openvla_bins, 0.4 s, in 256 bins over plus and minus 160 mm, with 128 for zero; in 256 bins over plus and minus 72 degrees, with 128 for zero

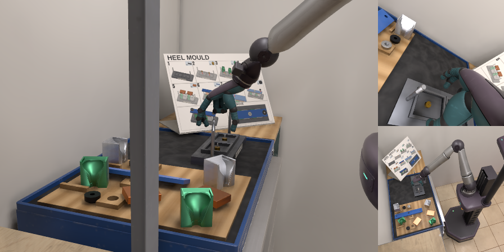R 84 -3 1043, -3 97 24, -86 -15 49, 81, tips 16 1 123, 25 106 122, 7 90 125, -10 40 66, -21 40 60. Base. Camera 357, 3 -97 -25

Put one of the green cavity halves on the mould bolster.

119 112 71 127 169 138 186 128 128 128 128 124 129 128 128 128 128 128 128 128 128 128 128 128 128
